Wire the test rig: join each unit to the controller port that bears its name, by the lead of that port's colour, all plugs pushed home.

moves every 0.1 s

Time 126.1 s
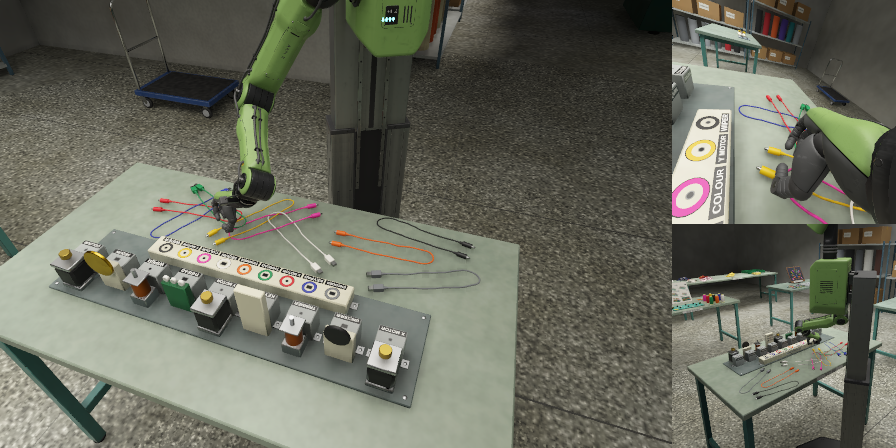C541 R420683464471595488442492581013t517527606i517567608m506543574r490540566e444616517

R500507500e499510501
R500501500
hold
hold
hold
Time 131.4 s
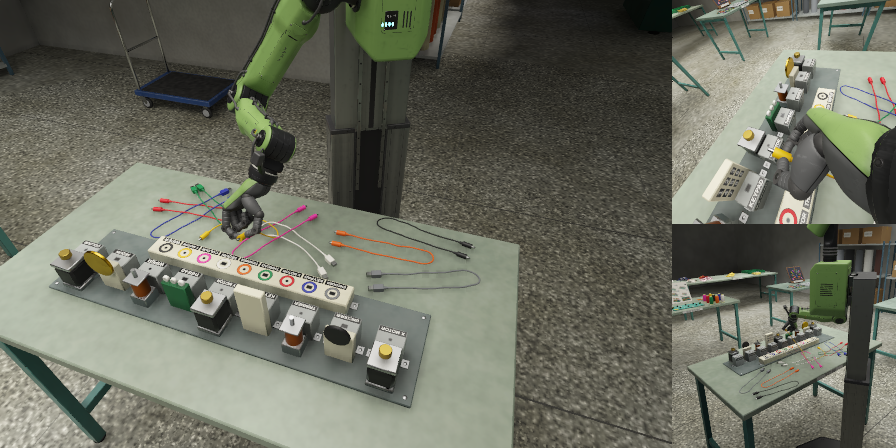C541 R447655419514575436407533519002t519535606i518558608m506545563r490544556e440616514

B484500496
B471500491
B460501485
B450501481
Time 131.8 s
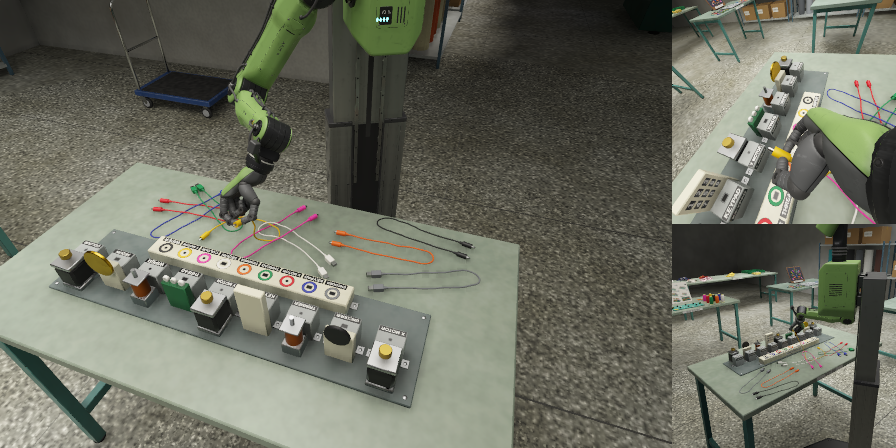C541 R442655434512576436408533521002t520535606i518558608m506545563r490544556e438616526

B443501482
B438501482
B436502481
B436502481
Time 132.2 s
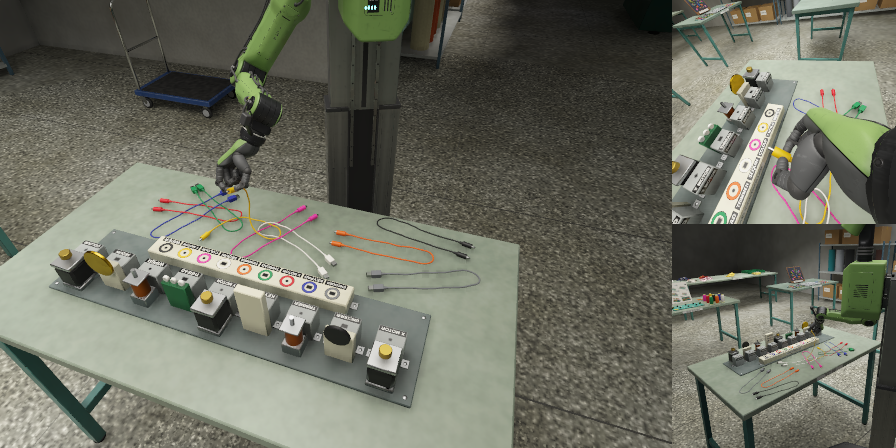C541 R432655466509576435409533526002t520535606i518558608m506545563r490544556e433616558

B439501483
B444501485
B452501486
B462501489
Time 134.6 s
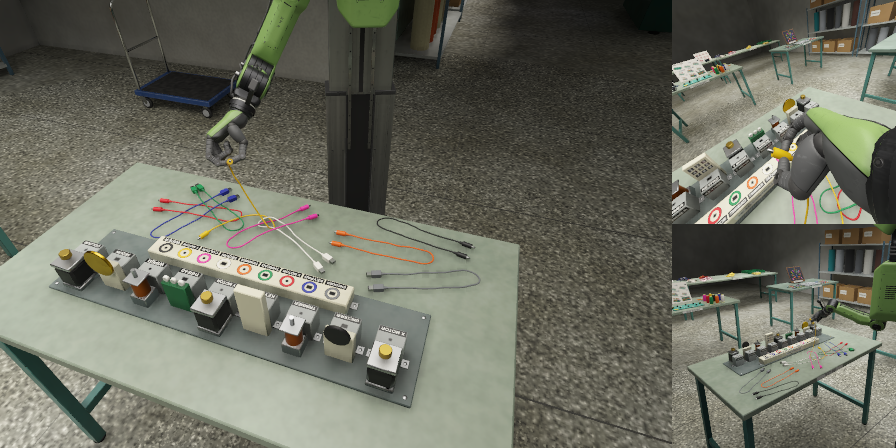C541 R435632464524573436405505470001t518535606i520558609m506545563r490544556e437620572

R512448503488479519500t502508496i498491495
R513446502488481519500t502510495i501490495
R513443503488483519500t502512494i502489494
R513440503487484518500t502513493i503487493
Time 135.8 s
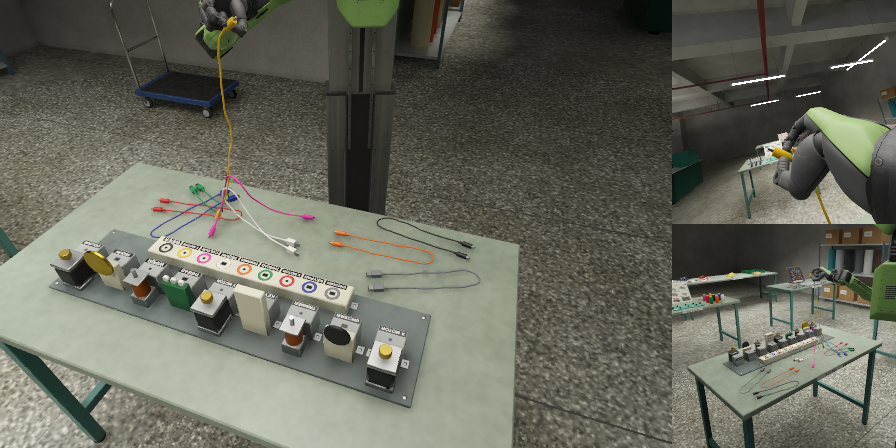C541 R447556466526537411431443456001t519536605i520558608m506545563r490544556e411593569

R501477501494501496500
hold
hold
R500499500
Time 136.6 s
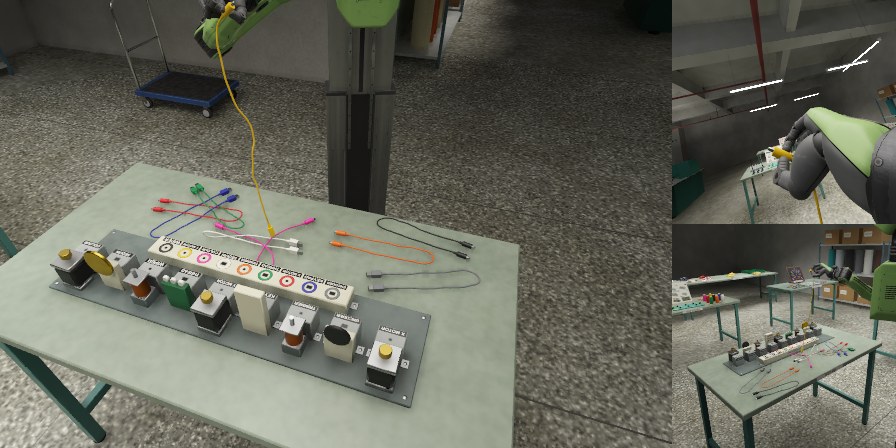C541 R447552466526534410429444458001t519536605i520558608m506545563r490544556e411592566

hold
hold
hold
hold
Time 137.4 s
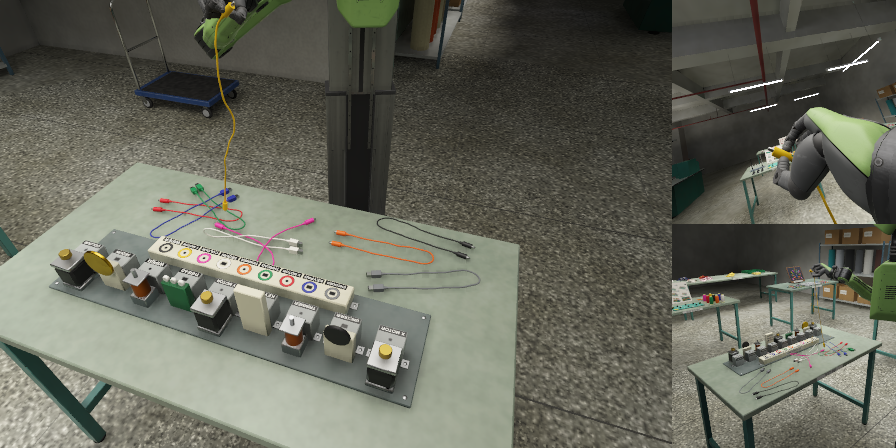C541 R447552466526534410429444458001t519536605i520558608m506545563r490544556e411592566

hold
hold
hold
hold
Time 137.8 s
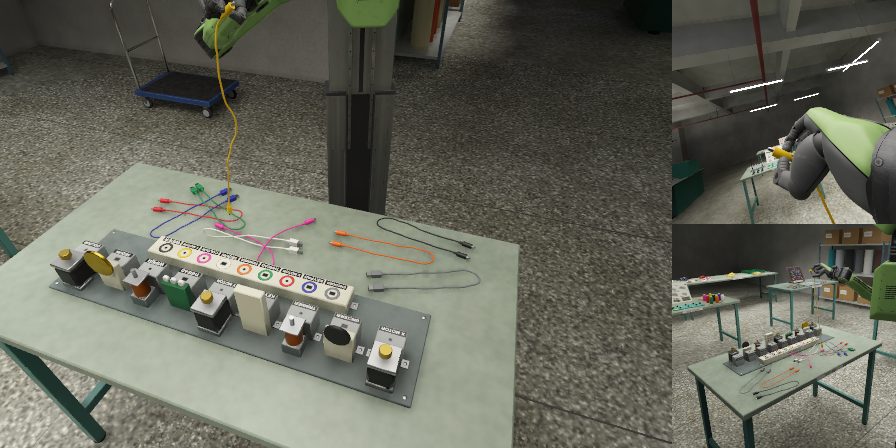C541 R447552466526534410429444458001t519536605i520558608m506545563r490544556e411592566

hold
hold
hold
hold
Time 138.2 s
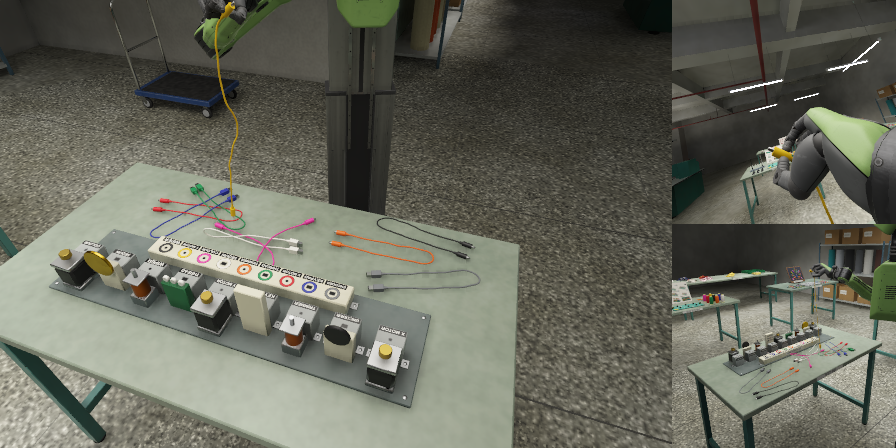C541 R447552466526534410429444458001t519536605i520558608m506545563r490544556e411592566

hold
hold
hold
hold
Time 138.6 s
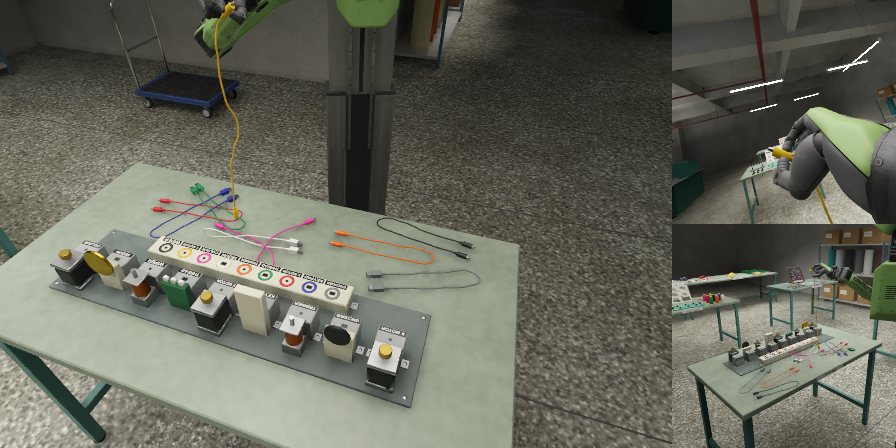C541 R447552466526534410429444458001t519536605i520558608m506545563r490544556e411592566

Rt503516491
hold
hold
hold
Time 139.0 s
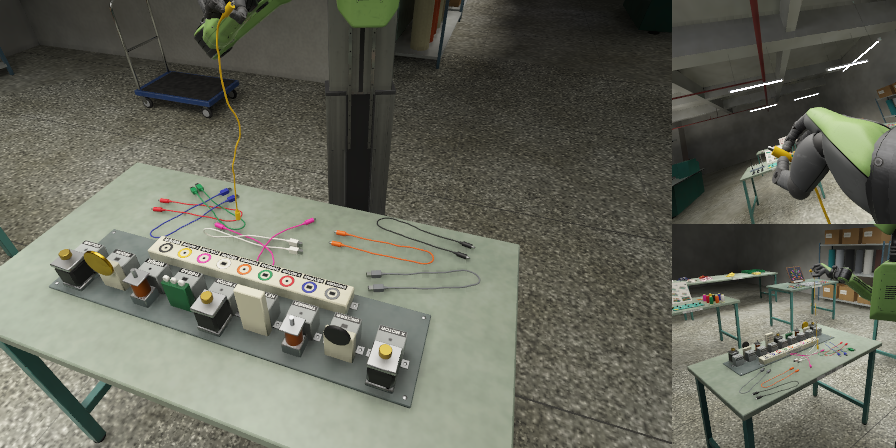C541 R447552466526534410429444458001t520536605i520558608m506545563r490544556e411592566

hold
hold
hold
hold
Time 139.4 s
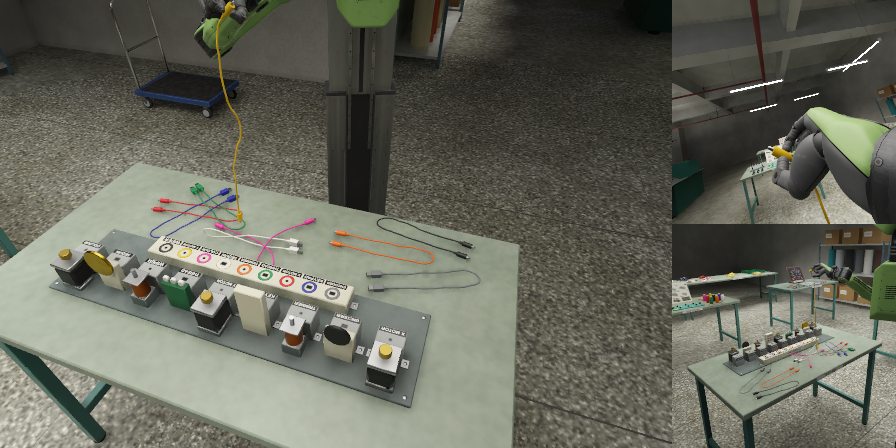C541 R447552466526534410429444458001t520536605i520558608m506545563r490544556e411592566

hold
hold
hold
hold
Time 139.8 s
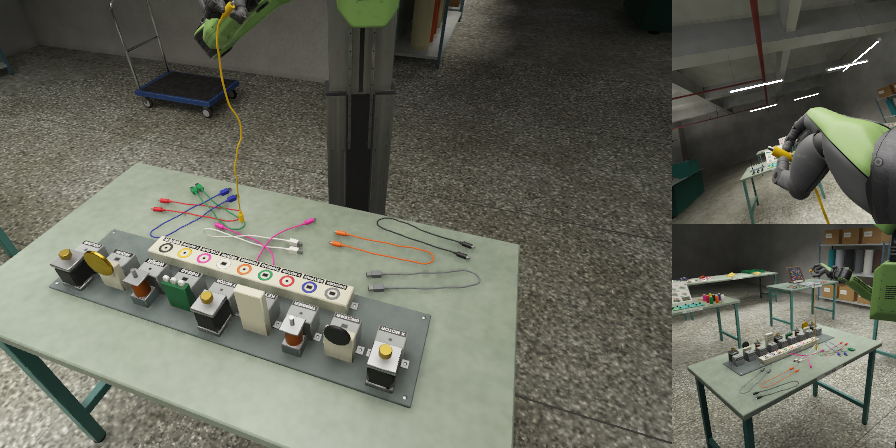C541 R447552466526534410429444458001t520536605i520558608m506545563r490544556e411592566

hold
hold
hold
hold
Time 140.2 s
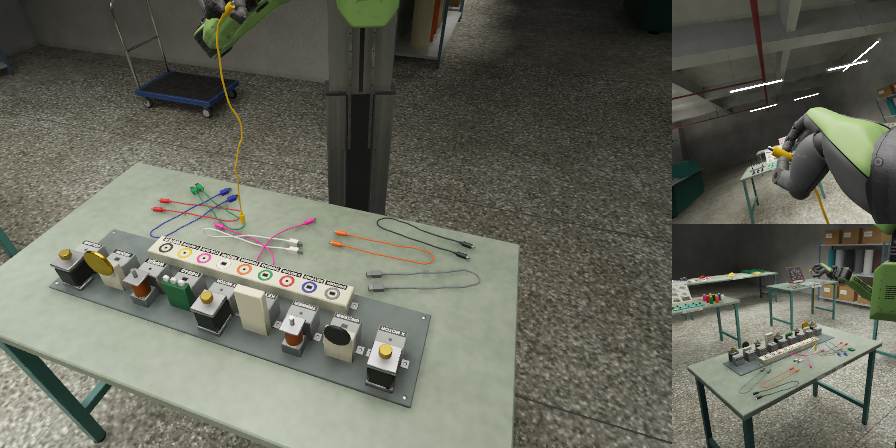C541 R447552466526534410429444458001t520536605i520558608m506545563r490544556e411592566

hold
hold
hold
hold
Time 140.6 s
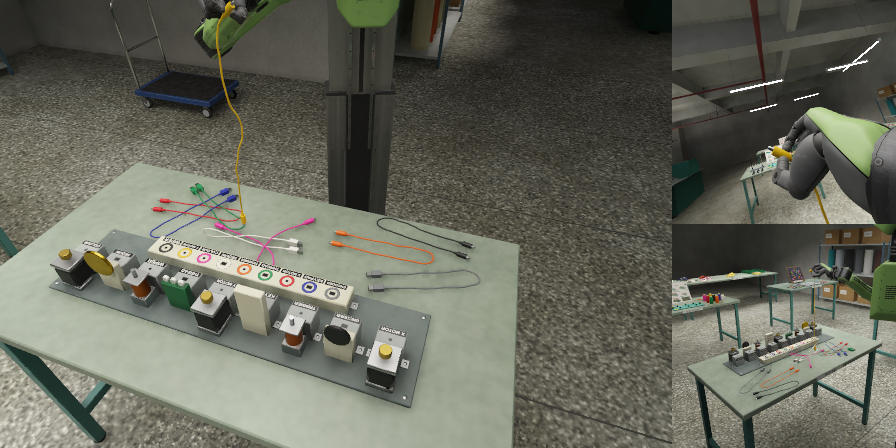C541 R447552466526534410429444458001t520536605i520558608m506545563r490544556e411592566

hold
hold
hold
hold
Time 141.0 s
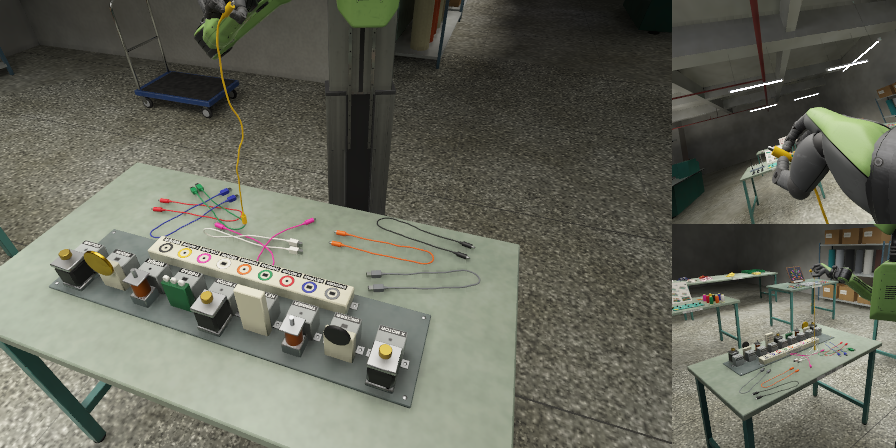C541 R447552466526534410429444458001t520536605i520558608m506545563r490544556e411592566

hold
hold
hold
hold
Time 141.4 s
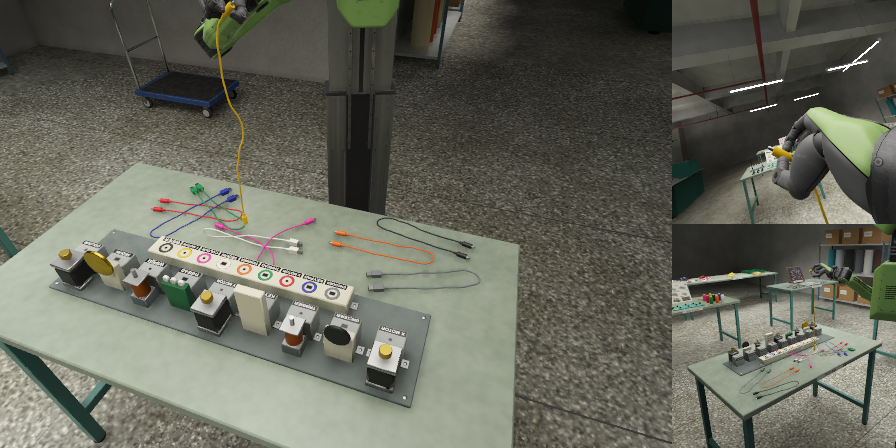C541 R447552466526534410429444458001t520536605i520558608m506545563r490544556e411592566

hold
hold
hold
hold
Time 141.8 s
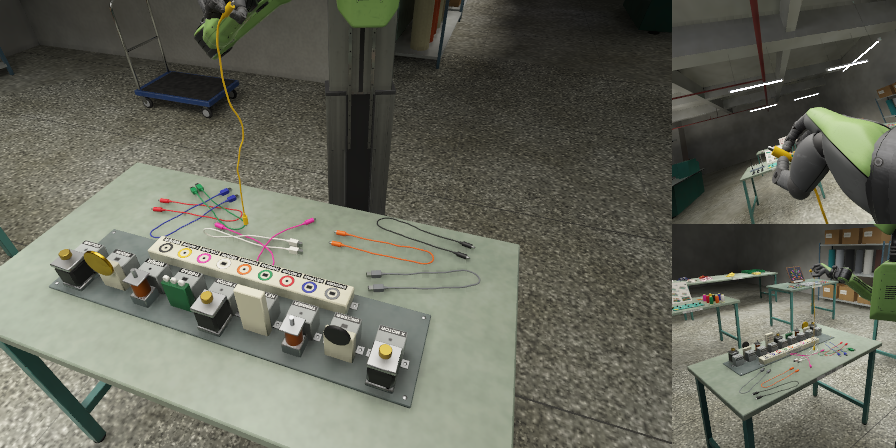C541 R447552466526534410429444458001t520536605i520558608m506545563r490544556e411592566

hold
hold
hold
hold
R502501499500497507500
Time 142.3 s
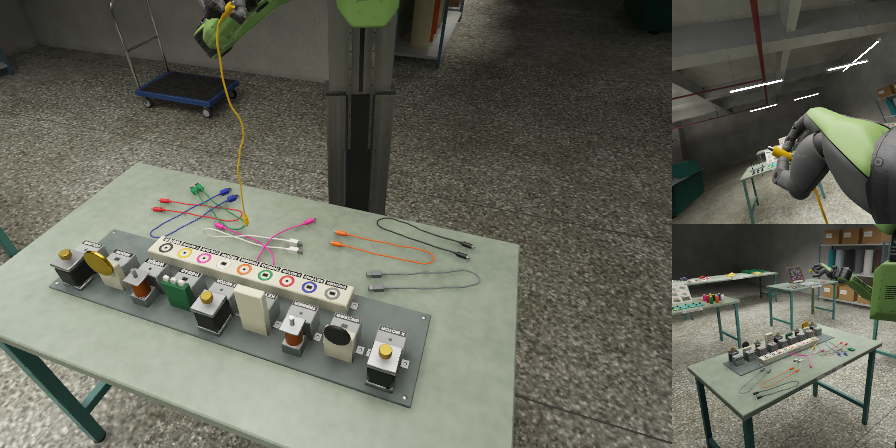C541 R447552466526534410429444458001t520536605i520558608m506545563r490544556e411592566

R505501498500495515500
R507501499499493521500
R509501500499491525500
R510501500499490527500
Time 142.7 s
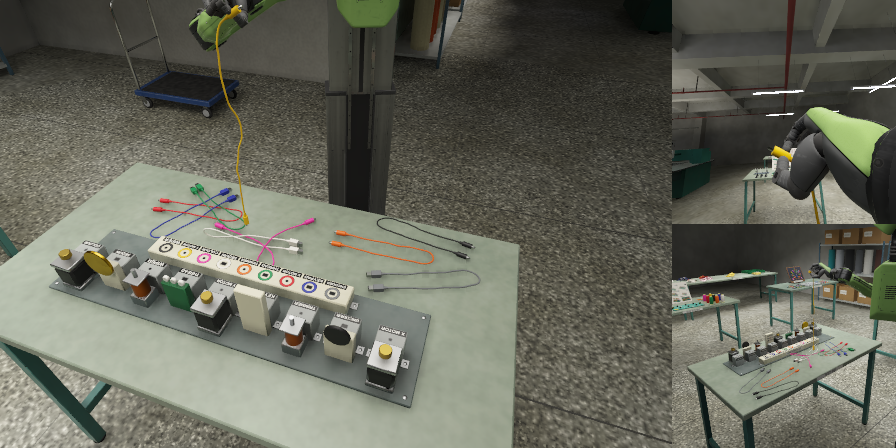C541 R449553466524541412453426453001t520536605i520558608m506545563r490544556e406587570

R511501500498490527500t501512494i501488493
R511502501497489526500t501507497i500492496
R511502501497489526500
R510502501496489526500i501493496
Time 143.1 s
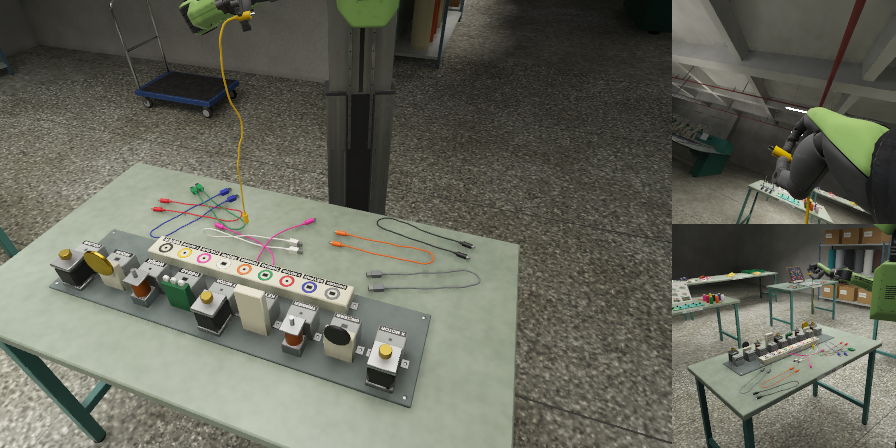C541 R453554466521546414488414451001t520535606i518558609m506545563r490544556e401577574

R510503502496488526500
R510503503495487525500
R509502503494487525500
R509502504493486524500
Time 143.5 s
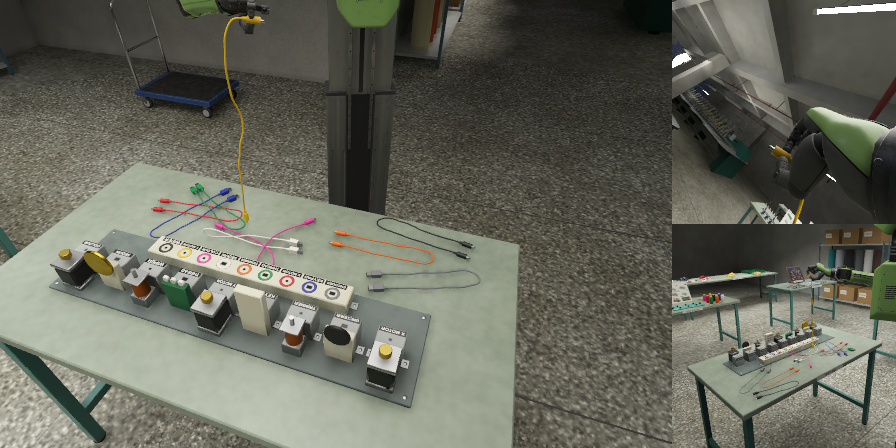C541 R458555467518547414536415461002t520535606i518558609m506545563r490544556e398566577

R509503505493485524500
R508503506492485523500
R507504508490484521500t500508496i502492495
R506504510489483520500i502492496
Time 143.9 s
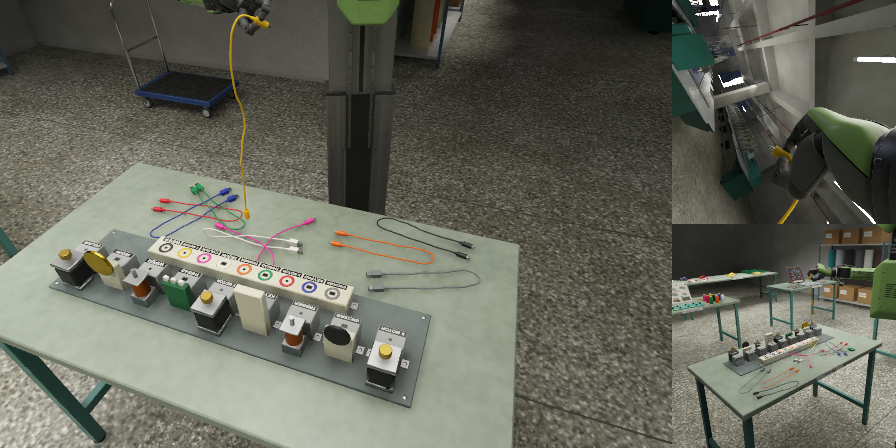C541 R461557470522542412569430484002t520535606i518558609m506545563r490544556e396557578

R505503511488483519500
R504503513487482518500i501492496
R504503515485482516500i501491495
R503503516483482514500i501492496
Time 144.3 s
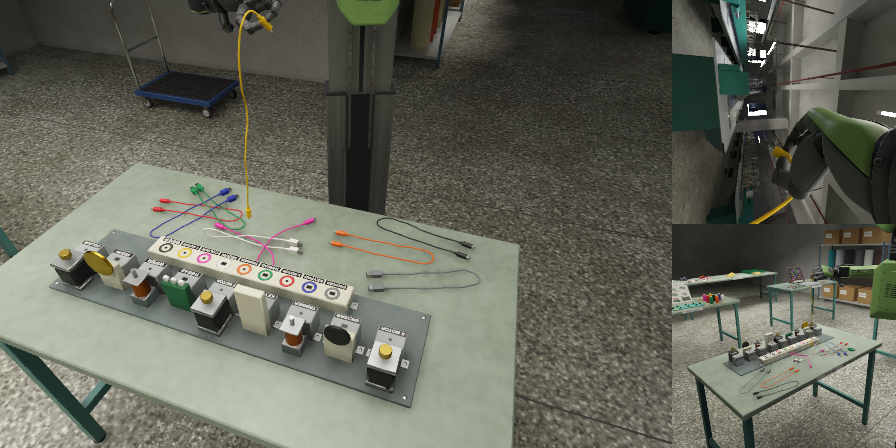C541 R463558474533534412585449512001t520535606i519558609m506545563r490544556e395552578

R502504518482482513500i502491495
R502504519481482511500t500510495i502490494
R501503521479483509500t500511494i502488493
R500502521478483508500t500513493i502487492
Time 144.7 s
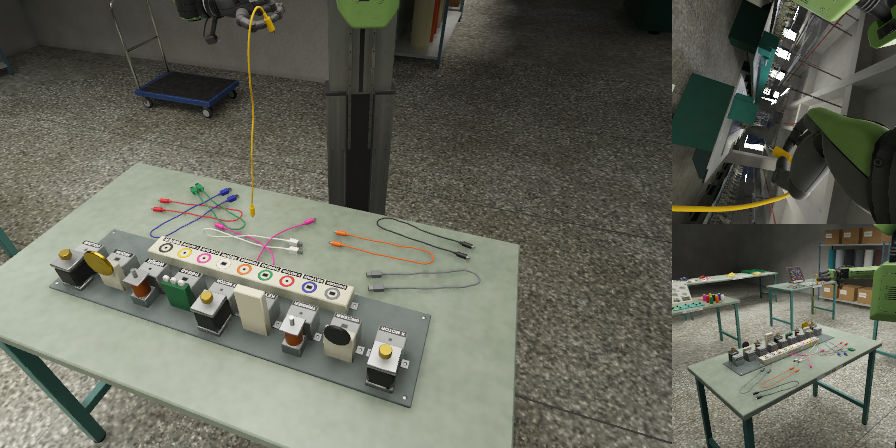C541 R465559484554514417583476550001t520535606i518558608m506545563r490544556e395553578

R500503522478484506500t500514492i503486491
R501504520480487503500t500516491i503484490
R500501515484491501500
R500501509491495501500t501514493i503486492
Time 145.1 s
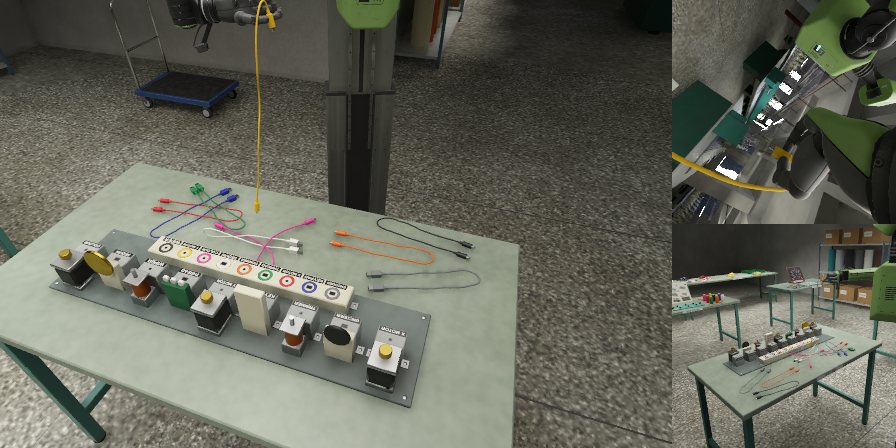C541 R465559492569494428572499569001t519536605i519558608m506545563r490544556e395555578

Rt501509496i502490495
Rt500507497i501492496
hold
Re500498500
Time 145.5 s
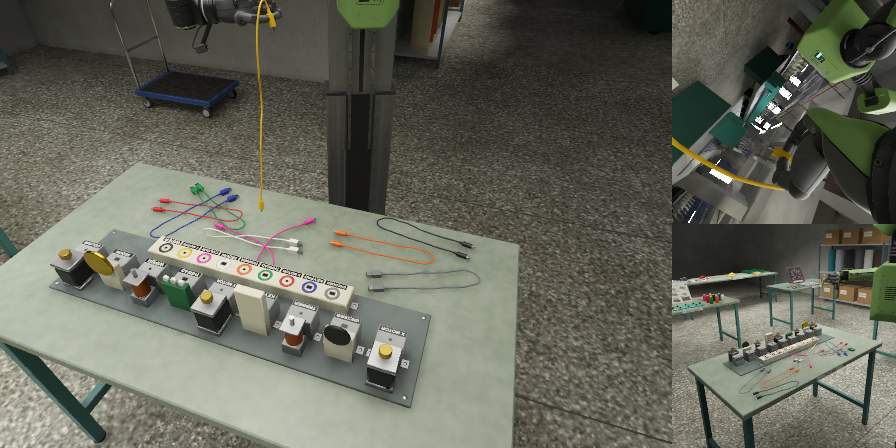C541 R465559493570492429571501570001t519535606i518558609m506545563r490544556e395555578

R500496500e500494500
R500489500e500488500
R500484500e500484500
R501485501e500485500
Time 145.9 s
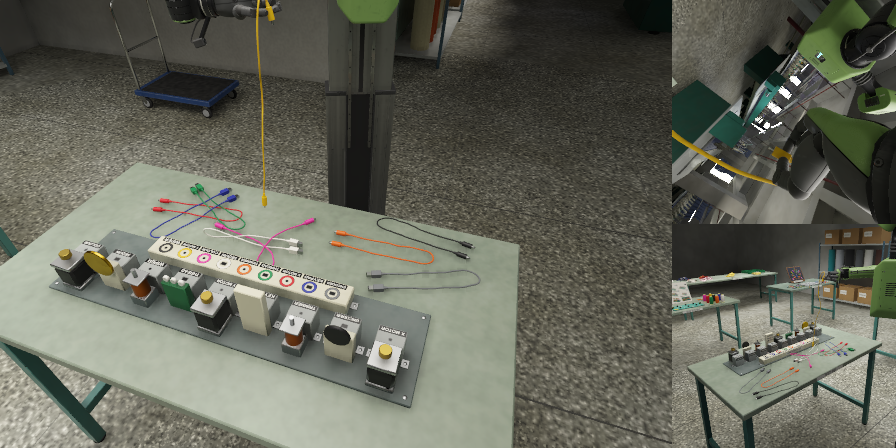C541 R465555493570493429571501570001t519535606i518558609m506545563r490544556e395550578

R501492501e500492500
hold
hold
hold
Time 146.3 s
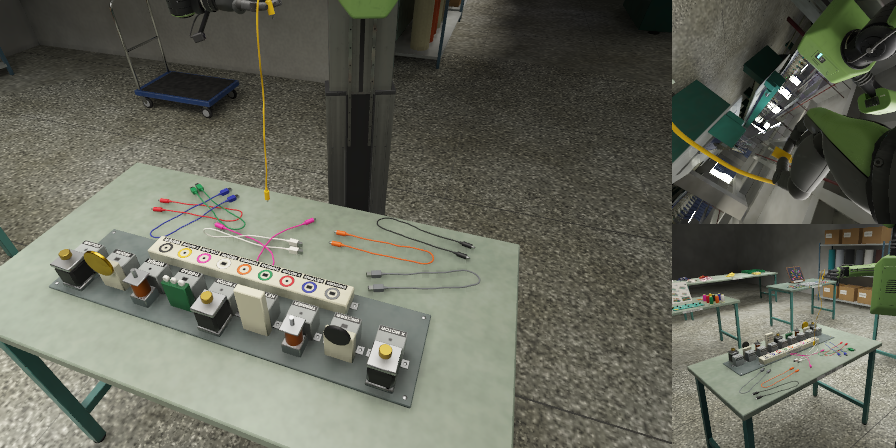C541 R465553493570493429571501570001t519535606i518558609m506545563r490544556e395548578

hold
hold
B504500502
B515500507
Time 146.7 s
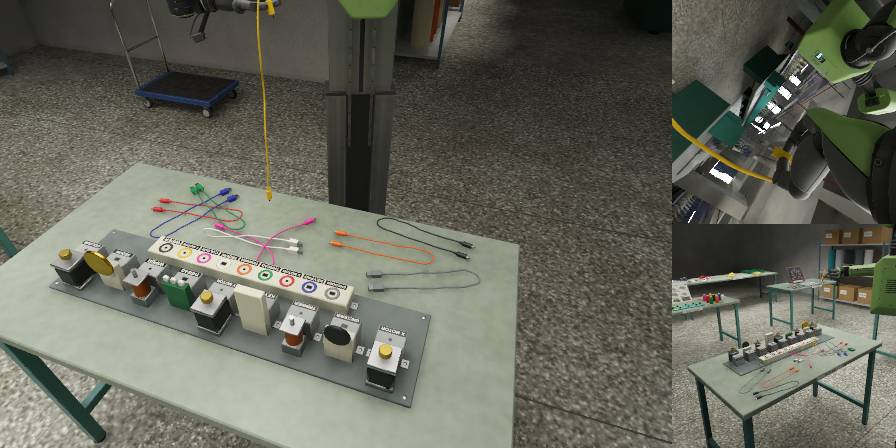C541 R465553493570492429571501570001t519535606i518558609m506545563r490544556e396548578

B530500515
R501502494501500500500 B543501522
B552501527
B556501527
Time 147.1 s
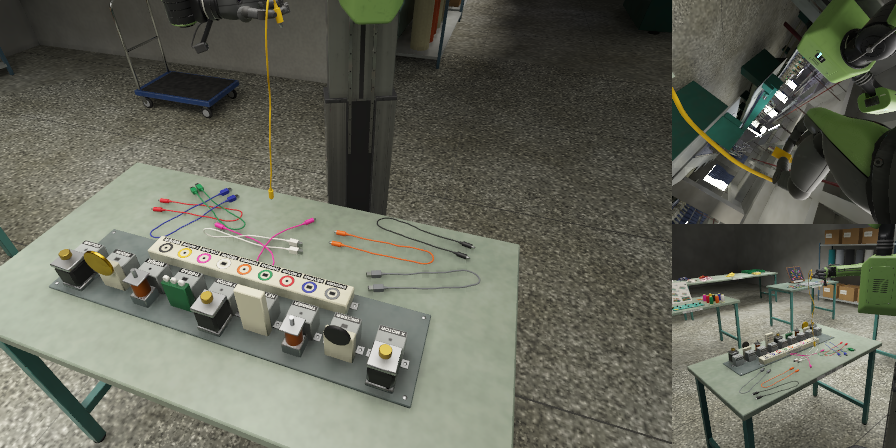C541 R473553473574493434567500575001t519535606i518558609m506545563r490544556e399548553

B554501526
B547501524
B535501518
B520500509
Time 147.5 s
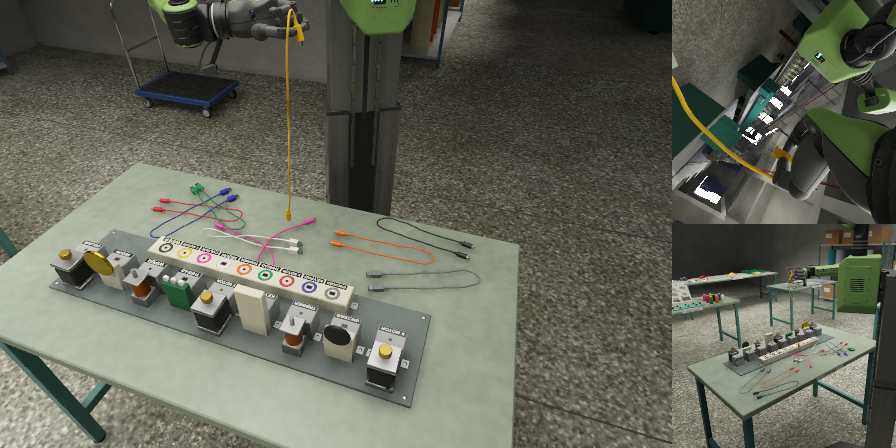C541 R485553448579493439561500579001t519535606i518558609m506545563r490544556e404548524

hold
hold
hold
hold
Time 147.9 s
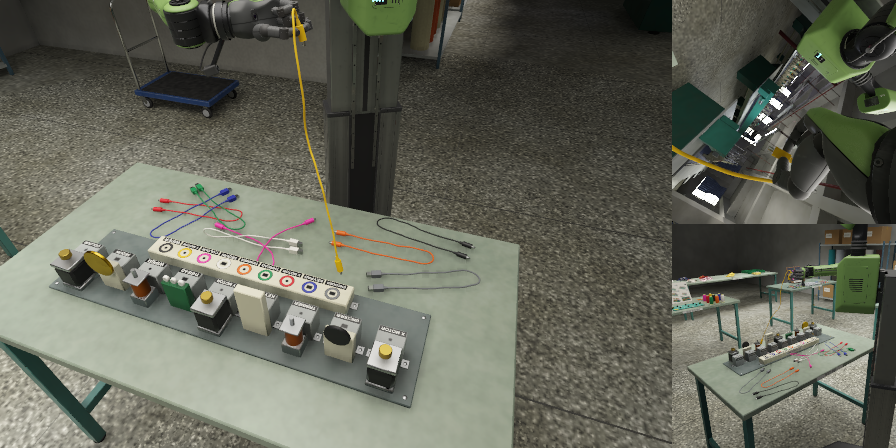C541 R485553448579493439561500579001t519535606i518558609m506545563r490544556e404548522

hold
hold
R499500503497498499500
R499499506496498499500
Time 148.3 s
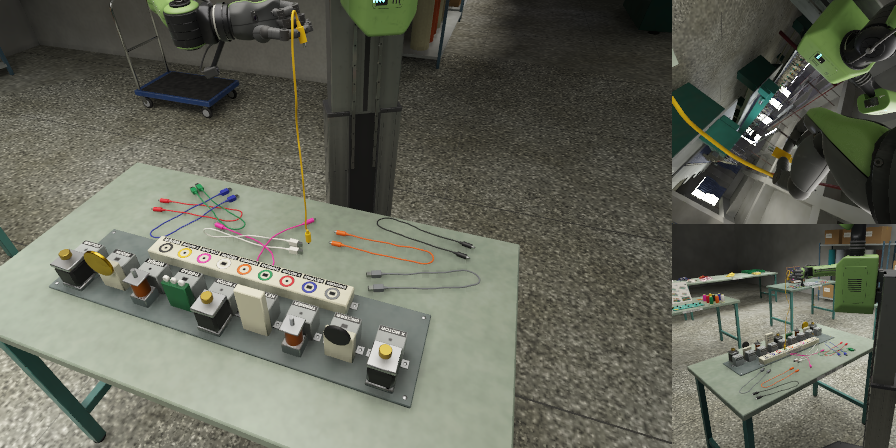C541 R485553447580491440560501580001t519535606i518558609m506545563r490544556e404548522

hold
hold
hold
R500500499
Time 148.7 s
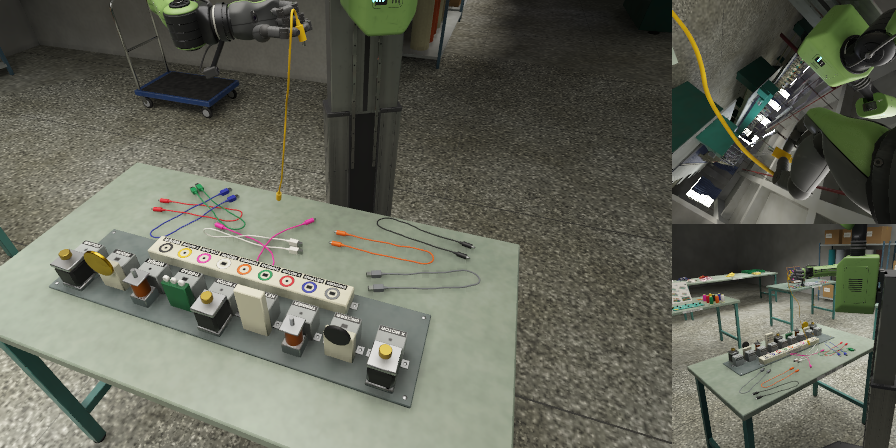C541 R485553448580490441559502580001t519535606i518558609m506545563r490544556e404549523

hold
R498501503496499499500
R496502507489496498500
R494503511482494496500
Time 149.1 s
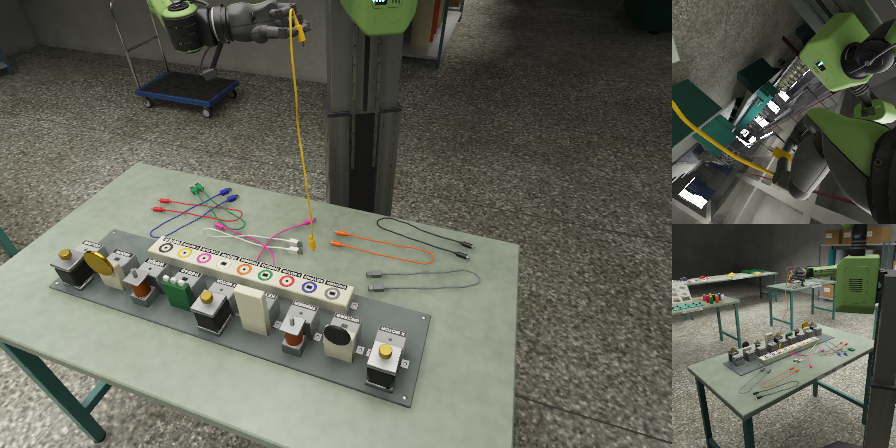C541 R484553450581485444557508581001t519535606i518558609m506545563r490544556e404550523

R491504515477492494500
R490504518475492492500
R490503519474493490500i502490495
R490503519474495489500t499510496i502489494
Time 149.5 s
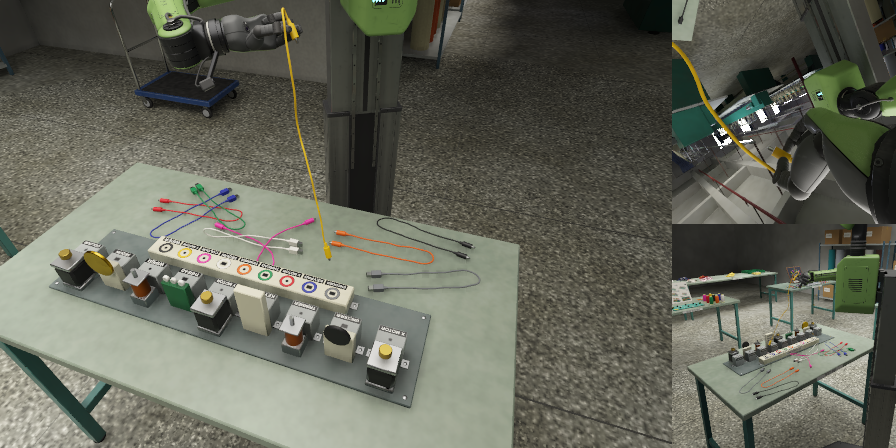C541 R480554457583458464551531580001t519535606i518558609m506545563r490544556e405555524

R490503519474496488500t499508496i502490494
R490503519474497487500t500510495i502489493
R490503520474498487500t501512494i503488492
R490502520475499486500t501513493i503486491
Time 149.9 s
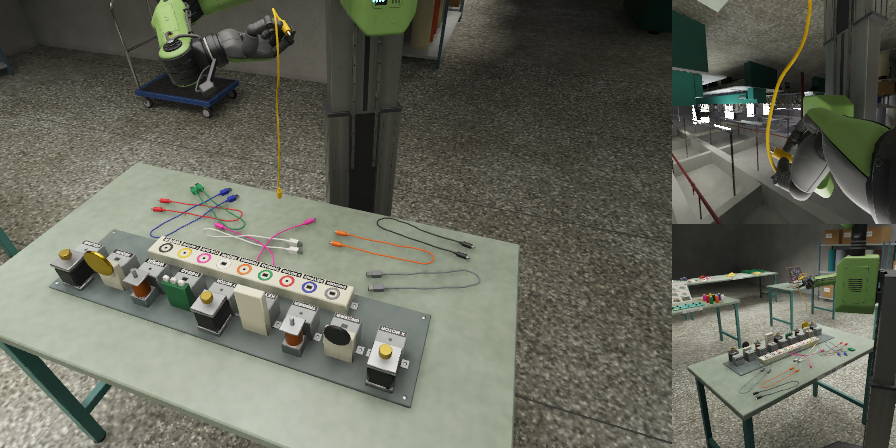C541 R475555467574433489555550566001t518535606i519558608m506545563r490544556e405560525

R490502520475500485500t501515493i503485491
R491501519476501485500t502516491i500484490
R491501519476501484500t502515492i502485491
R490501519476502484500t502513493i503486492
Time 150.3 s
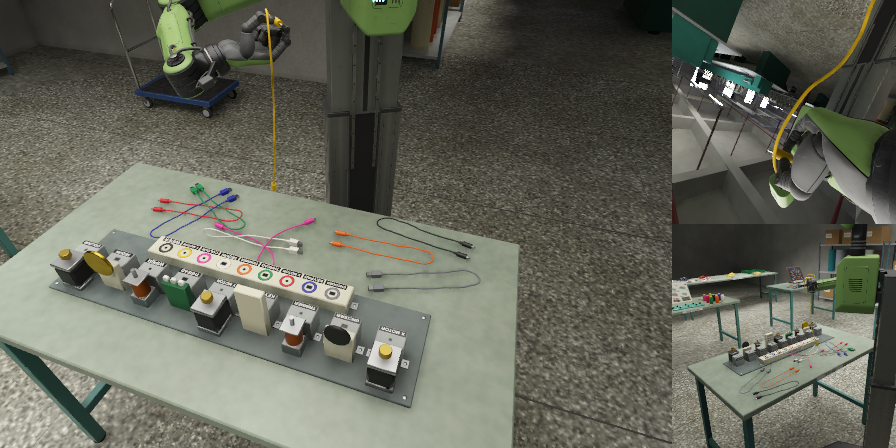C541 R470555476556419516568557546001t517535606i518557608m506545563r490544556e406564527

R490501519477502483500t501508496i502491495
R490501519477503483500
R491501519477503482500t501507497i502492496
R488509509483508485500t501509496i501491495
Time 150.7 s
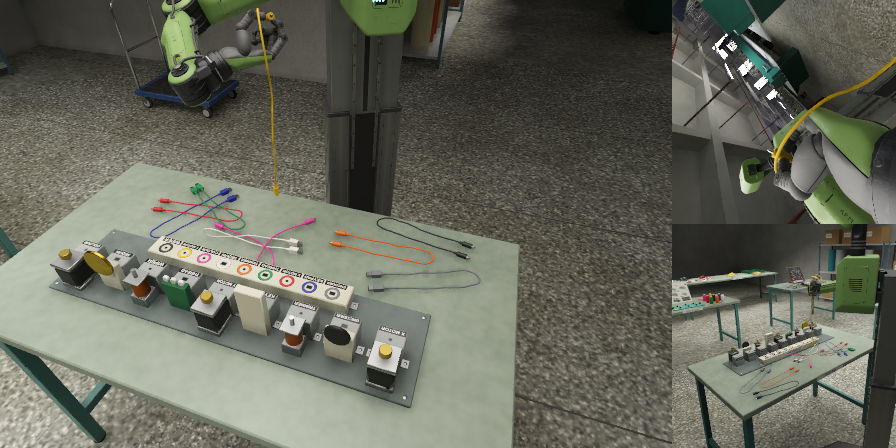C541 R464555485536417543584549524002t517535606i519557608m506545563r490544556e407568529

R484522492494515490500t501508497i501492496
R482531479506518497500
R484534471516517502500
R487534467522516504500t501509496i501491495
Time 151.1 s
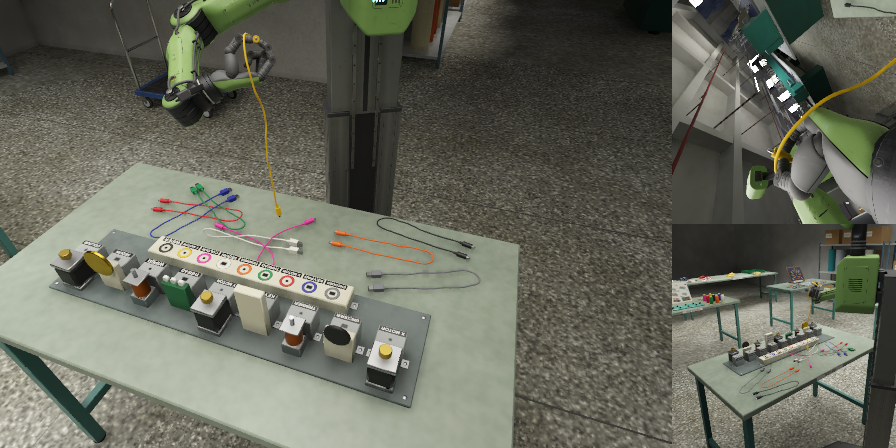C541 R457567478540413529590543505002t517535606i519557609m506545563r490544556e409576533

R488534466524515504500t501511495i501489494
R488534467525515503500t501512494i502488493
R488535467525514502500t502514493i503486492
R488535467525514500500t502515492i503485491
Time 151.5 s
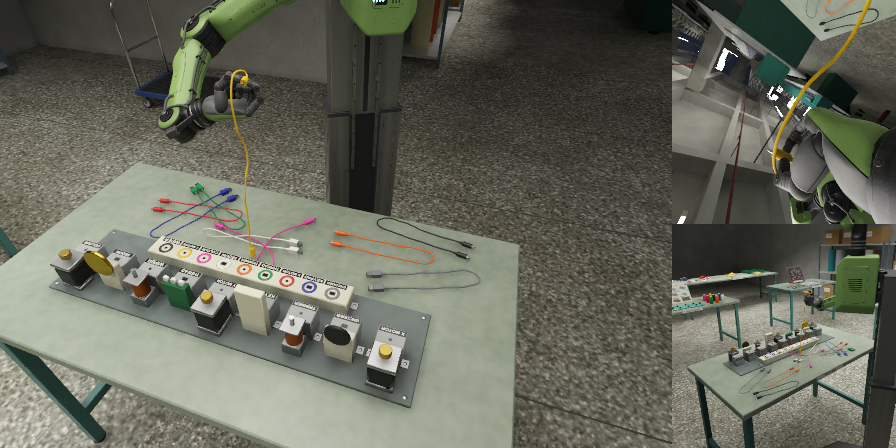C541 R452582462545412487589546501001t517535606i519557608m506545563r490544556e413583536

R489535467525514498500t502517491i503484490
R490536467525514496500
R490536467525515495500
R489536468524515493500
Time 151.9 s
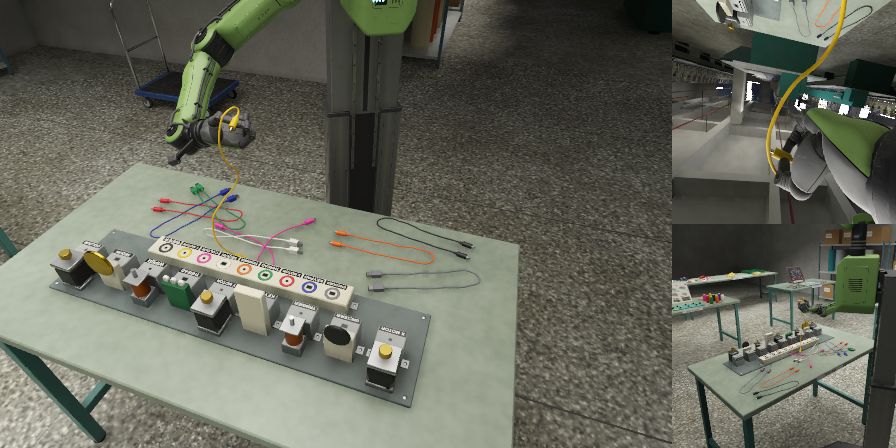C541 R446598446534422446591541498001t517535606i518557608m506545563r490544556e417591538

R490536469523515492500
R491537470523515490500
R491536471523514488500
R491536472522514487500
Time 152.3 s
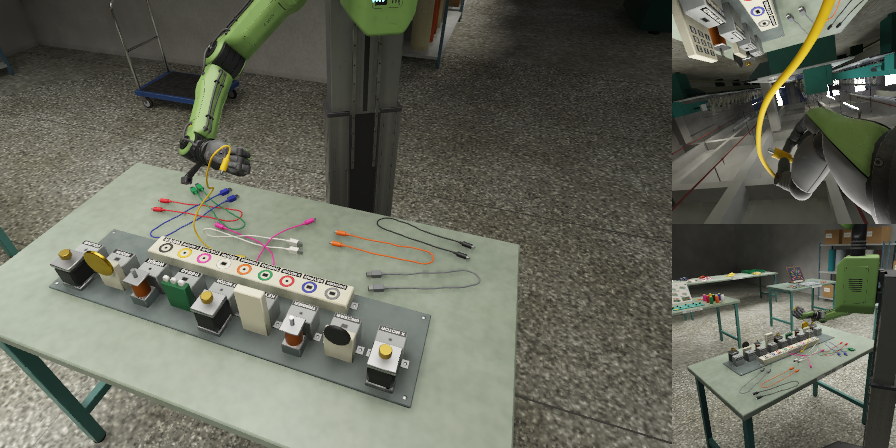C541 R441614432508443418595528490001t517535606i518557608m506545563r490544556e424599538

R492536473521515487500
R492536474520515486500
R492535474519516486500
R493535475519516485500
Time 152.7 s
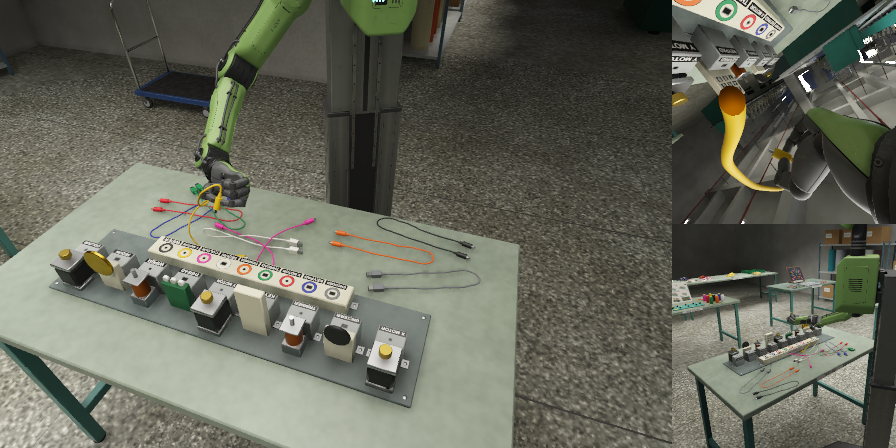C541 R436631420479471407596513474001t517535606i518557608m506545563r490544556e432606536

R493534476519516485500
R493533477519517485500
R492532478518517485500
R493531480518517485500
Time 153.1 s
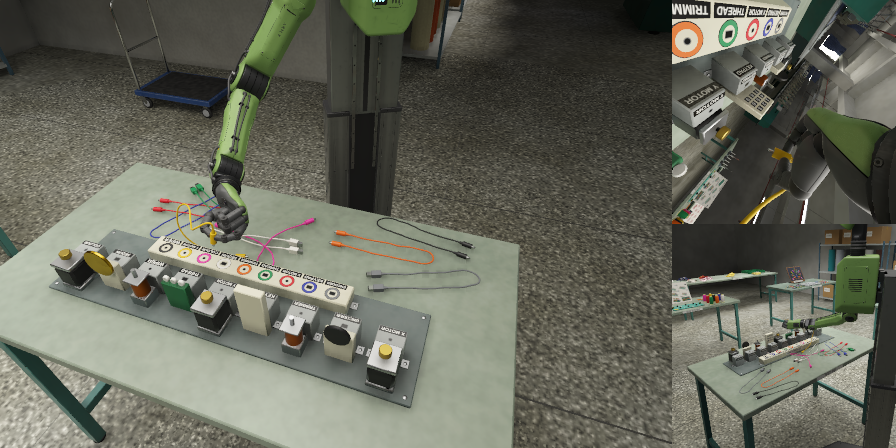C541 R432647410453504412588502453001t517535606i518557608m506545563r490544556e440612529

R495530482518517485500
R498525486516516486500
R501520490513513489500
R501513495508508493500
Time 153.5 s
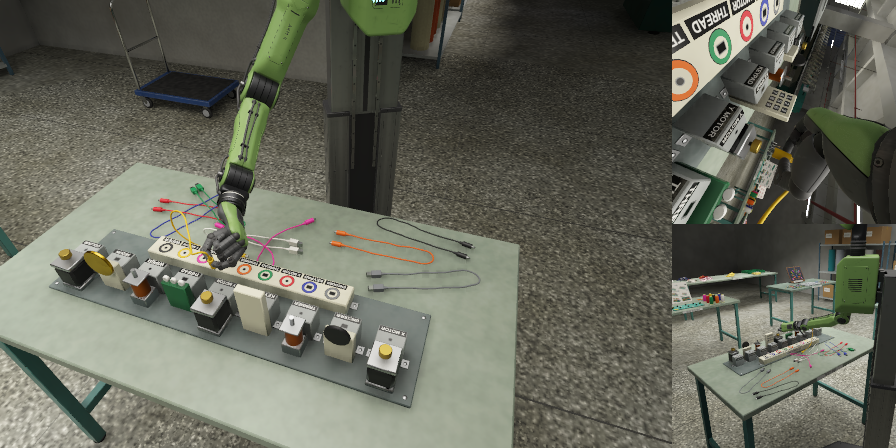C541 R430659404438534429575499433001t517535606i518557608m506545563r490544556e448614521

R501505499t502514492i503486491
Rt501510495i502490494
R500500501500500500500t501508497i502492496
hold
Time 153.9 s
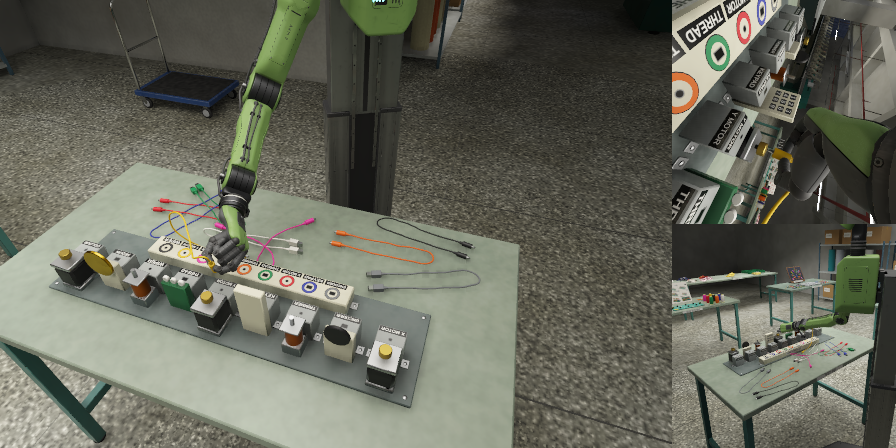C541 R430661404437537432573498431001t517535606i518557608m506545563r490544556e449614520

R502509498502501502500t501508496
R504523495505501504500i501491495
R505526495505501504500
R503518497
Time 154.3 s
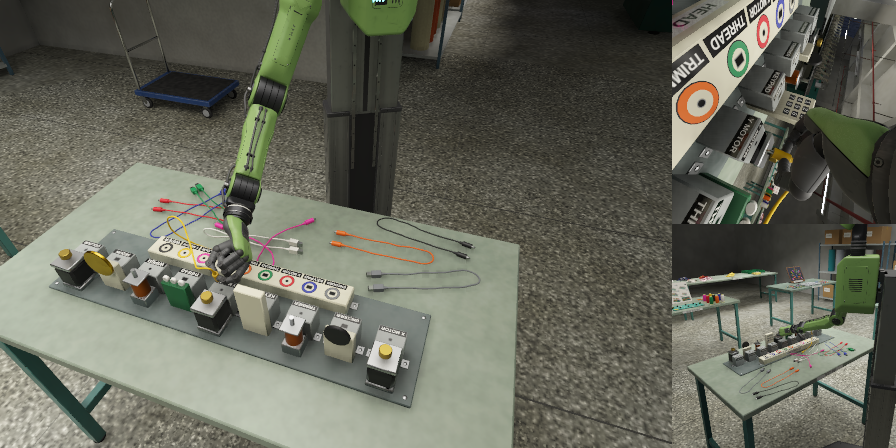C541 R431668402434538435572505430002t517535606i519557609m506545563r490544556e454614515

R501509500
R500504501
R500503501
hold
